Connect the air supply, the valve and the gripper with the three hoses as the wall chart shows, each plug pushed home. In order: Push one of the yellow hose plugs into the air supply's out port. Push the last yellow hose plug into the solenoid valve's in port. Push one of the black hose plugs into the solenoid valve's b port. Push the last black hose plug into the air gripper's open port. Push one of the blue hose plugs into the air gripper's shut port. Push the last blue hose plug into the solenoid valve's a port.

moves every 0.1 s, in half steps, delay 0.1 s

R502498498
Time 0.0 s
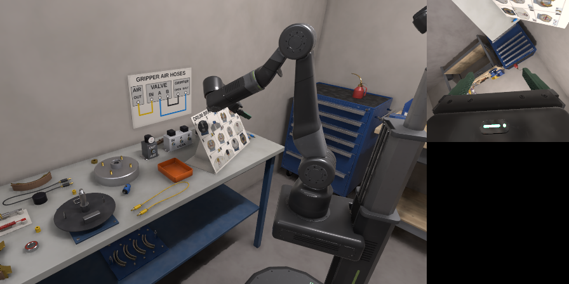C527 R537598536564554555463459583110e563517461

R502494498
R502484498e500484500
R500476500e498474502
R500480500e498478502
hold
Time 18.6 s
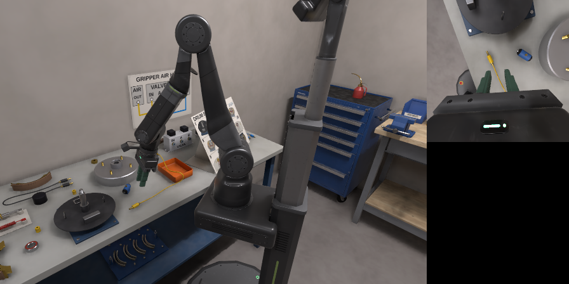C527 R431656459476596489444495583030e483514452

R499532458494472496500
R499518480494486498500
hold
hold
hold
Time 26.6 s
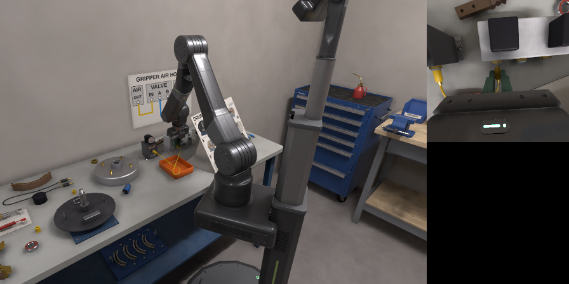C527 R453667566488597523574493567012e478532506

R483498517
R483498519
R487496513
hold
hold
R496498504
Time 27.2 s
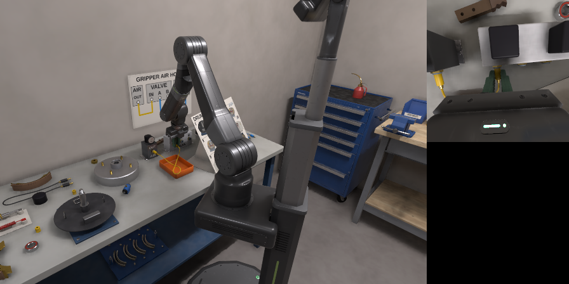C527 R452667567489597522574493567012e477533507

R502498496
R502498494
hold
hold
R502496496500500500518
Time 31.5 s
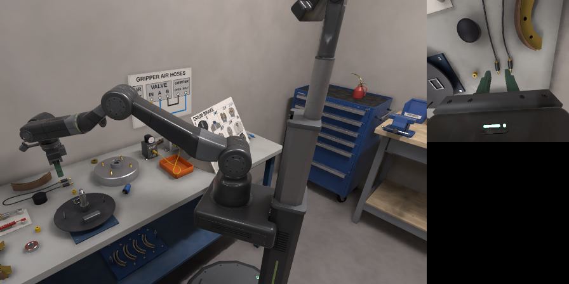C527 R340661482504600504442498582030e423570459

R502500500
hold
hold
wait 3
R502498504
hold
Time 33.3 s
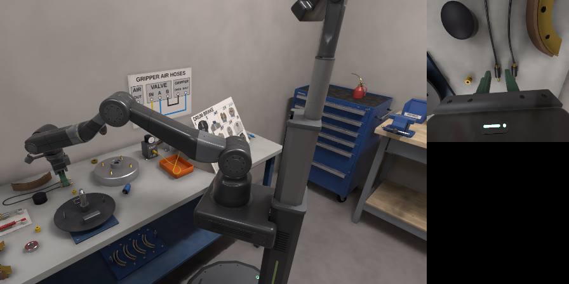C527 R342674483506600504438500579030e421576460

hold
R502502500
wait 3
R502498500500500500470
hold
hold
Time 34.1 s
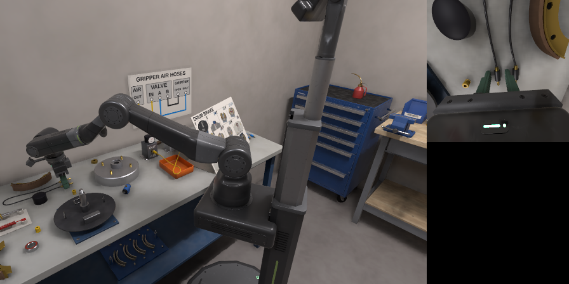C527 R342677483506600504438500579030e420578460

hold
hold
hold
hold
hold
R502472500
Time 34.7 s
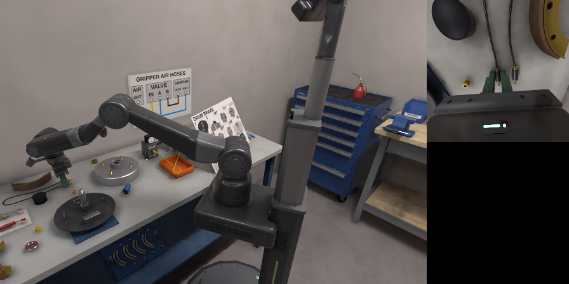C527 R342677483506600504438500579012e420578460

R502442498500502502500
R502414498499510512500
R506398500497520520500
R512380501496528528500
R518374501494536532500
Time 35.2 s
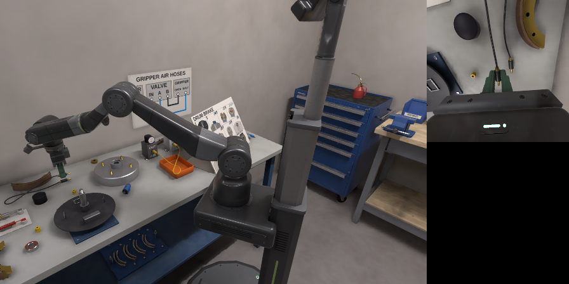C527 R342660483498600503444496583012e426564460

R524370500494540532500
R528370502492542530500
R528370500490544523500
R530370500489544519500
R530372500489542517500
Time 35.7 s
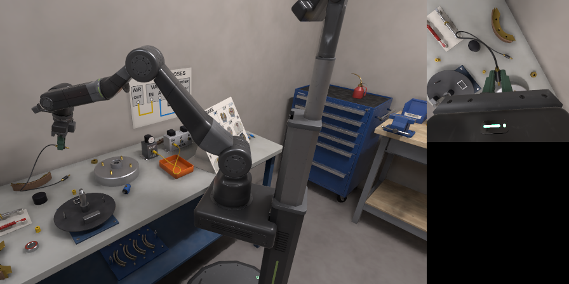C527 R348626483472596503481491598012e448536459

R532372498489542515500
R536372497485544511500
R541374493483544509500
R545376491483546509500
R549378487481546507500
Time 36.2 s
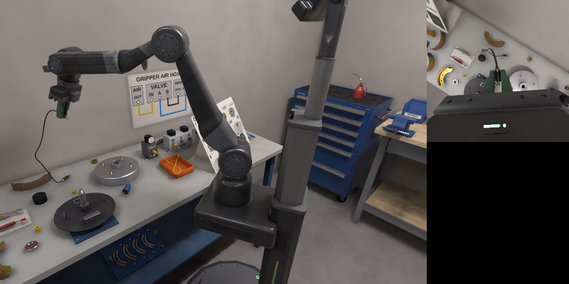C527 R357591482461592506523504597012e469521457

R553380486482546505500
R555382484480546503500
R562384478480550503500
R568390475480552503500
R580400469478554502500
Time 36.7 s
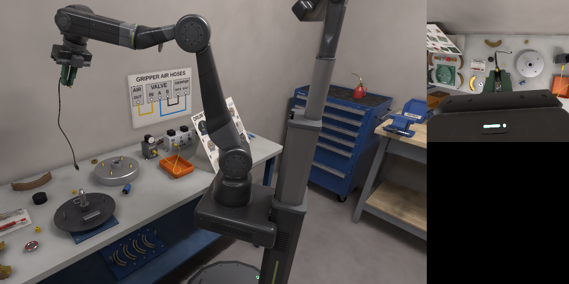C527 R371559478460591507562521575012e485513455

R592412470476556500500
R608436471474560500500
R620464474474564500500
R621504484474568498500
R616540500474568496500
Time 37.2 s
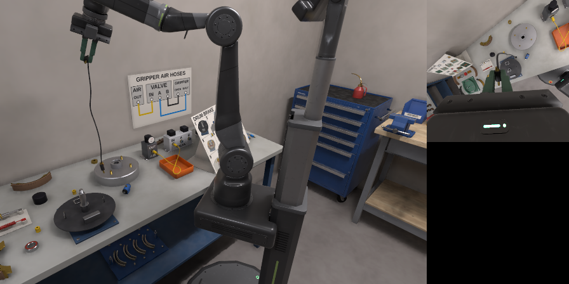C527 R397539470463592508590534525013e508508453

R597574519476568496500
R578594535480564497500
R559606546484560497500
R547602549486552499500
R528564532492532499500
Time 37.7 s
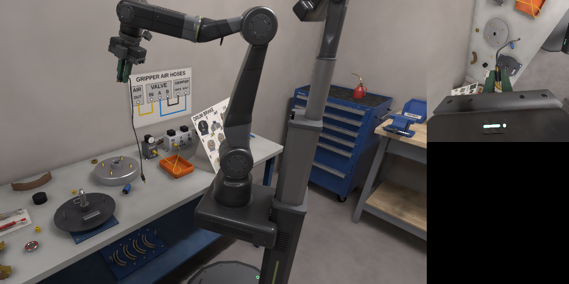C527 R422559476470595510587531462013e530507453

R509520511
hold
hold
hold
hold
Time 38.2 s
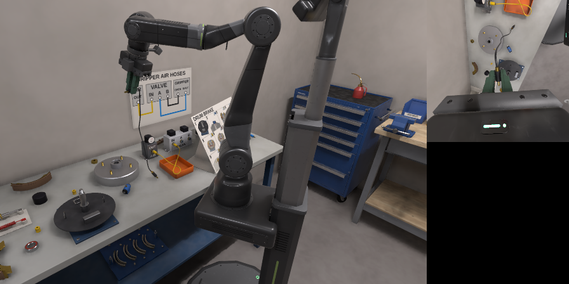C527 R425567480472595511581529449013e531508453

R500500500
R498500500
hold
R500500500
hold
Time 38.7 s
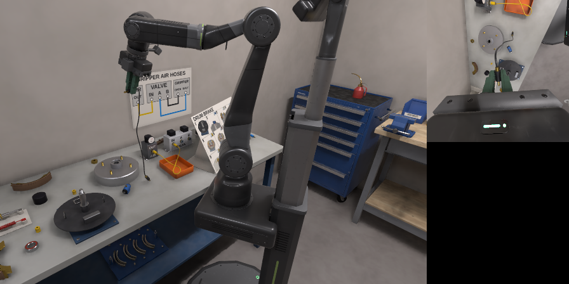C527 R425567480472595511581529449013e531508453

hold
R516544529496524502500
R530588558492544503500
R537602575492550505500
R538596581492550505500
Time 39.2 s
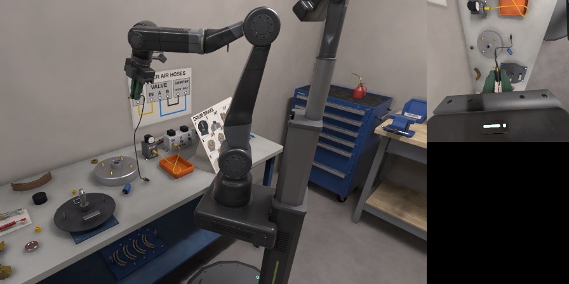C527 R428577486473595512571528436013e531508452

R540592587492552505500
R540588591494552506500
R541582597496550506500
R543576601496550506500
R545572605496550506500
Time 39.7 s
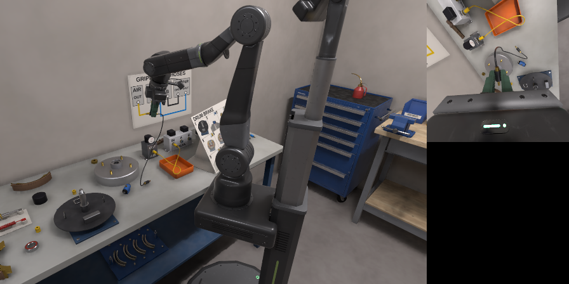C527 R438601510474595517532525409013e523507453

R545570605496550504500
R547566605496548502500
R549566606494548502500
R553566604492548501500
R555568600492546501500
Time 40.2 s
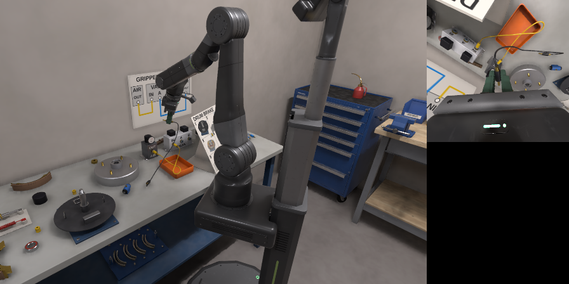C527 R451620538480596521487519403013e507509466

R555570598490546499500
R557570596488546499500
R560572594486546497500
R560574588484544497500
R559578580482540495500
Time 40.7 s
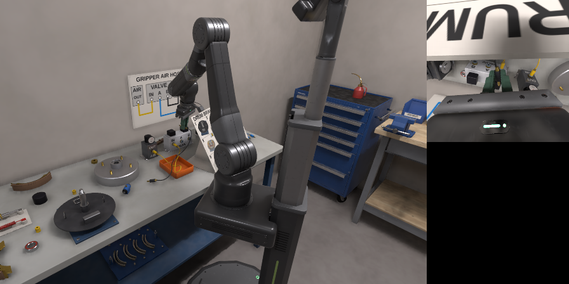C527 R466639564489598517448508415013e495517492

R555580570482536495500
R539580547488526497500
R522576524494514498500
R508560507
R502544500
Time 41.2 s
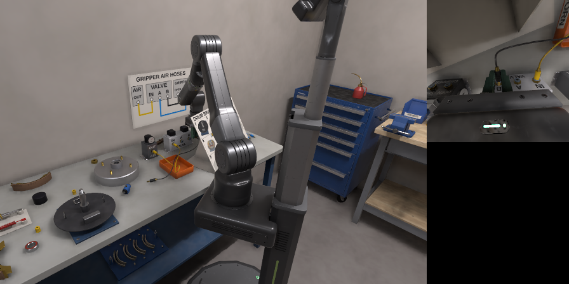C527 R477661580495600506426500432013e491533517

R500524498500500500500
hold
hold
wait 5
R502498496
hold
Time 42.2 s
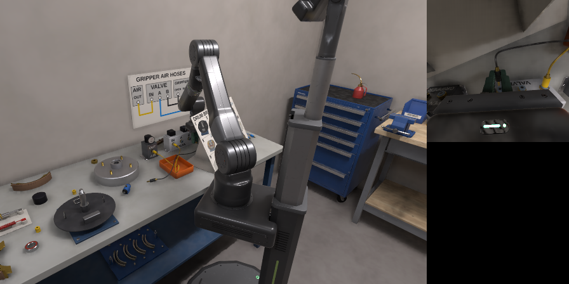C527 R477667581495600505426500433013e489536520

hold
R500498498
hold
R496498500
R490498505
R487498509
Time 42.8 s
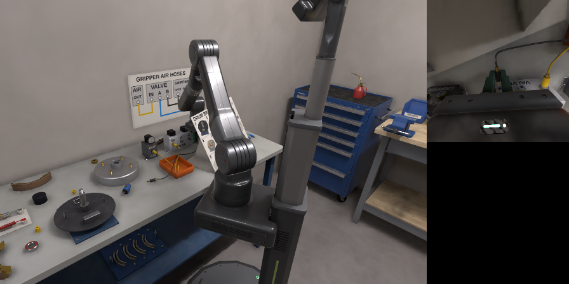C527 R477667581495600505426500433013e489536520

R487496511
R489496511
R489498511
R487498513
R485496515
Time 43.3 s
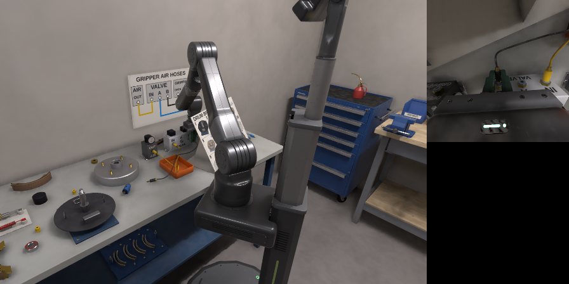C527 R474667584496600505426500433013e488538522

R485496515
R483496517
R485496515
R487496513
hold
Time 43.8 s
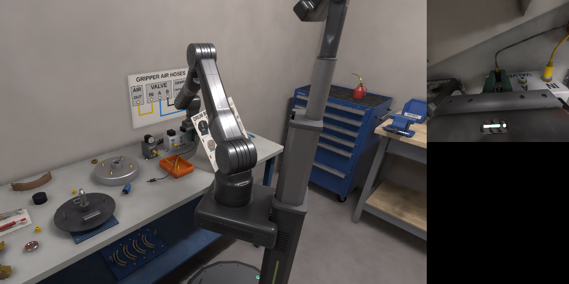C527 R472667586497600504426500433013e486540523

hold
R496498504
R502498496
R504498494
hold
hold
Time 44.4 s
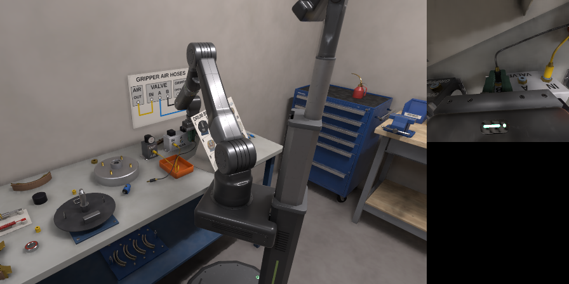C527 R472667586496600505426500433012e487539522

R502496494
R502496494500500500514
hold
hold
hold
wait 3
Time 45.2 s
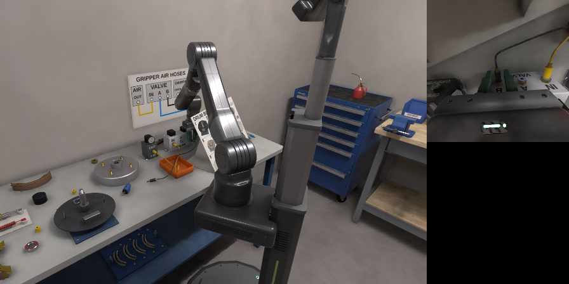C527 R473667585495600505426500433026e487539522

hold
R502476496
R503450492
R499436484504496502500
R488436471508492505500
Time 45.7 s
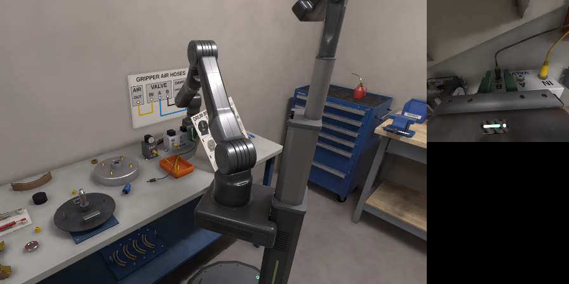C527 R473662585495600505426500433026e489536519

R472446446514484507500
R457458421520476507500
R449472402520470507500
R445482394516468505500
R444490390512466501500
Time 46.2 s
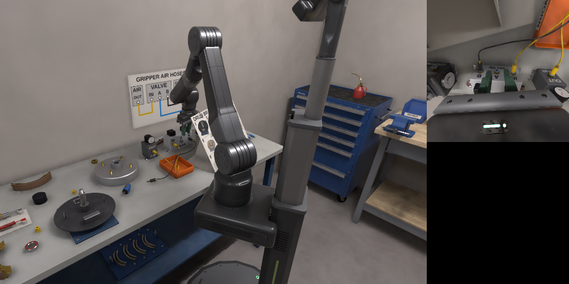C527 R464650568488598517439506421026e490523500

R444494388508466499500
R444498388502466498500
R444500386498466494500
R444498386495468490500
R446498386491468485500
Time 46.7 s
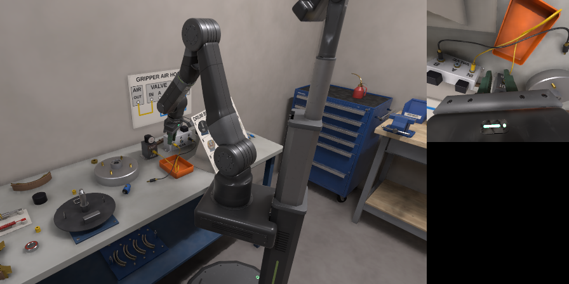C527 R449648539484597519467513407026e487516482

R448506386488468477500
R450516388484470471500
R457530397483472463500
R464542411481476459500
R475546432483482461500
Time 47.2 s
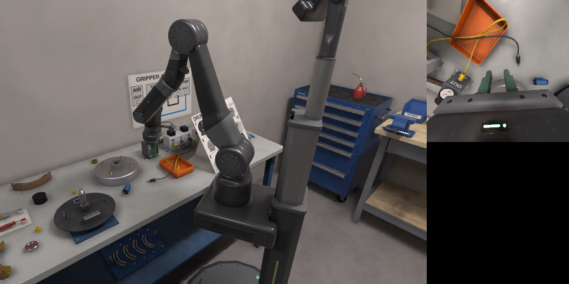C527 R435651509504600506497506400026e476519471

R483540451486486465500
R490530465490490473500
R496520478493494481500
R499510490
R500502496498500498500
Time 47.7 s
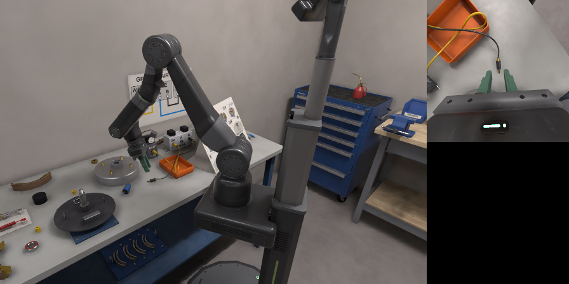C527 R430661496532595498510494401026e457530470

hold
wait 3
R502500500
R502500502
hold
hold
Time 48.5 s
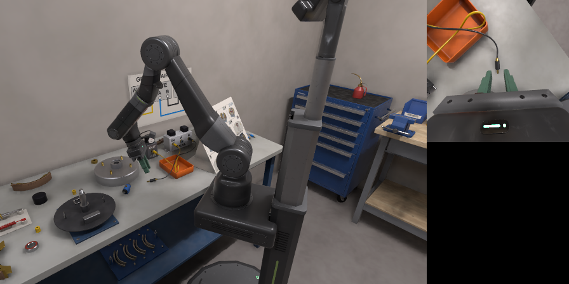C527 R430662496533594497510493401026e456530470

hold
R510520501500500502500
R520540501500502502500
R524550502498504502500
R522550500
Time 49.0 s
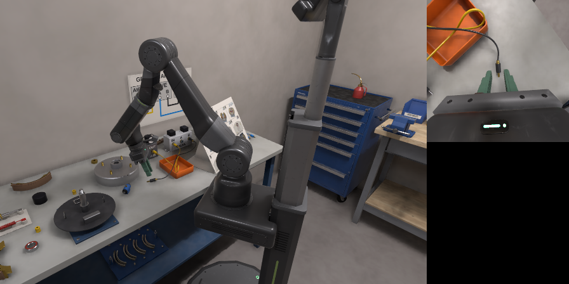C527 R433667496532595496509493401026e454532471

R518540499500502502500
R512528499
hold
hold
R502498500
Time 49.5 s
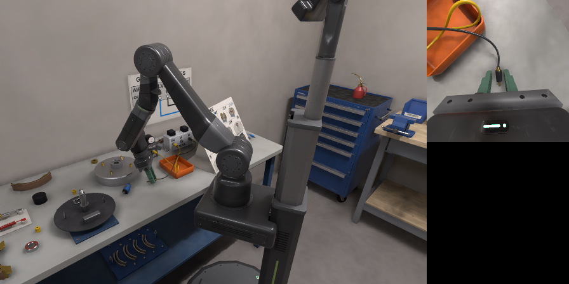C527 R436675496531595495507493401026e450537473

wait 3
R500500498500500500473
hold
hold
R502498500
hold
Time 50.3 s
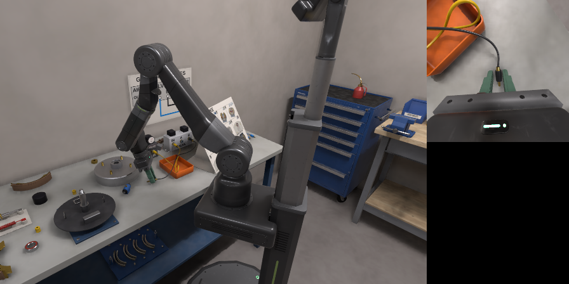C527 R436676496531595495507493401013e449537473

hold
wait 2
R498474500
R494446504502500504500
R493424514507502515500
R496414524510504525500
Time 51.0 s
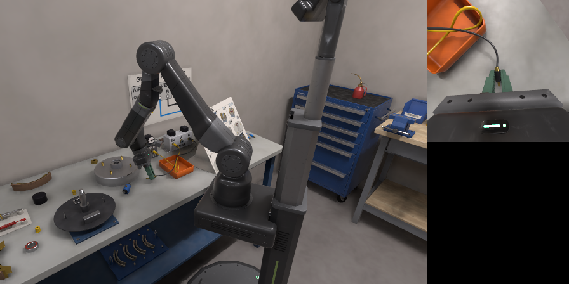C527 R435670496530595496507493401013e454533472

R500406534514508535500
R503402544517510543500
R510394555519514543500
R516392565519516537500
R527402578516518531500
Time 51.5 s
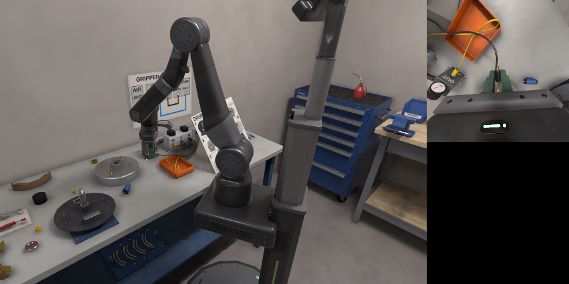C527 R435644507497600508499508400013e484515467

R538416591514520525500
R547434604513520517500
R554452610511522511500
R560466612510522507500
R564474615508522505500
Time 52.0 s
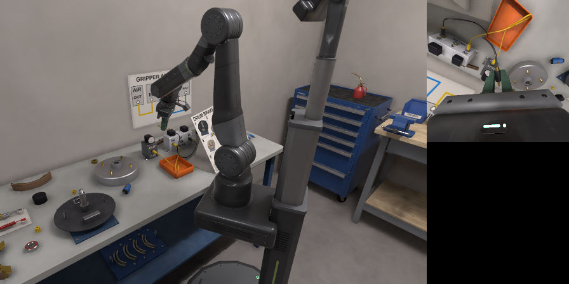C527 R446623532479595522478518404013e505509465

R568484615504524500500
R568494615502524496500
R570508611503524492500
R573522607501524490500
R573540601499524488500
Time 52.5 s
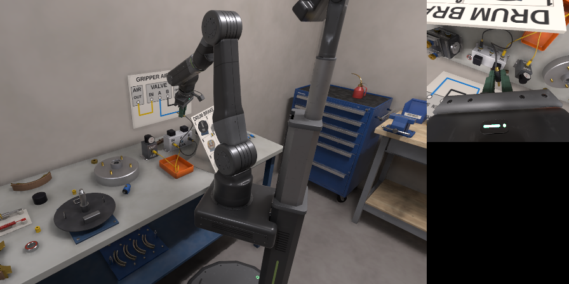C527 R464620563484594530458521412013e504511477

R574558595497526486500
R572572587493526481500
R573578581492526477500
R575580577490526475500
R577580574488526477500
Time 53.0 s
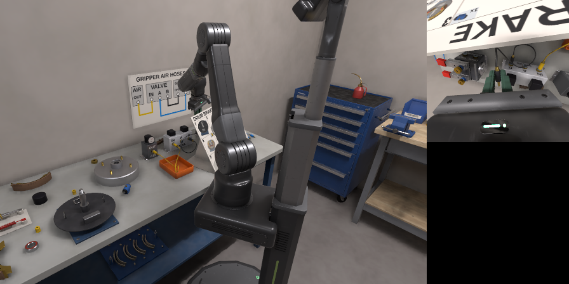C527 R484635589505596526442524422013e498522502

R577578570489524485500
R574578561492522493500
R557578542496516498500
R535578522498508500500
R516564507
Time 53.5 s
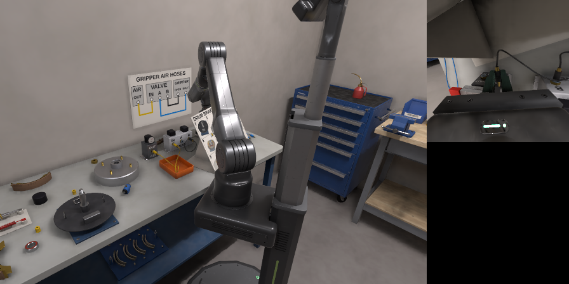C527 R503656607520597515429524434013e498540527

R508546503
R504524498
R500508498
hold
hold
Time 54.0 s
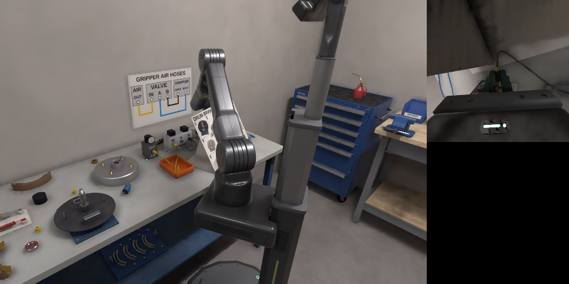C527 R505667608520597514429524434013e497546533

hold
hold
hold
R500498496
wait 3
R500498500
R498500504
R496500506
R491498507
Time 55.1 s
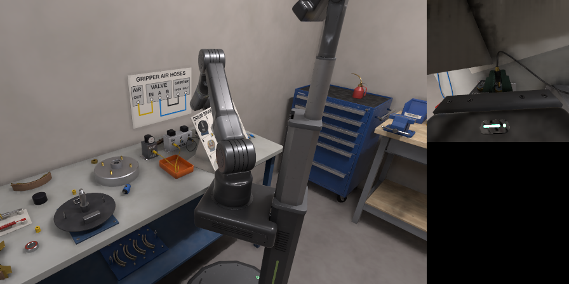C527 R505667608520597514429524434013e497546533

R489498509
R489498511
R485496515500500500500
R485496517
R485498517
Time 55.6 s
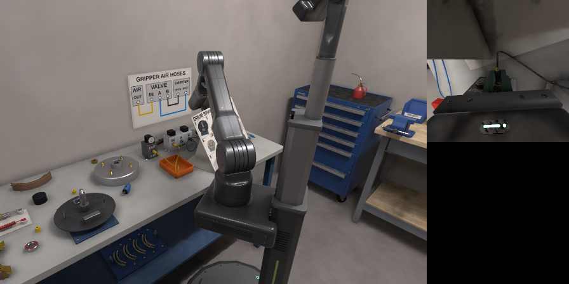C527 R502667611520597513429524434013e496549535

R483498519
hold
hold
hold
R498498504
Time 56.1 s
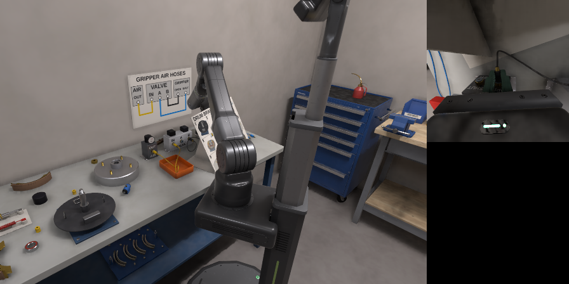C527 R501667612521597512428523434013e495550536

R504498496
R506498494
hold
hold
R502496494500502500515
hold
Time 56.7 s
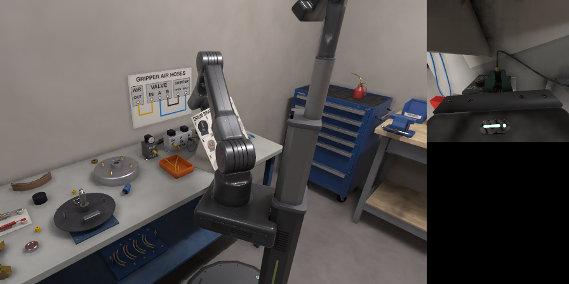C527 R501667612520597514429524434013e495549535

hold
hold
hold
hold
hold
